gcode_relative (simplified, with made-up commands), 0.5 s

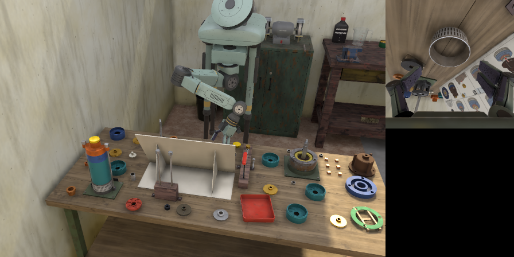R 635 8 82, 25 -43 -87, 87 50 0, 115. Base. Camera 2135 210 1142, -83 -18 -53, -21 98 0

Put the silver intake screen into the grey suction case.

G91 G1 X0.4 Y-0.2 Z-15.5 A-0.1 B-0.1 C0.0 S114.9
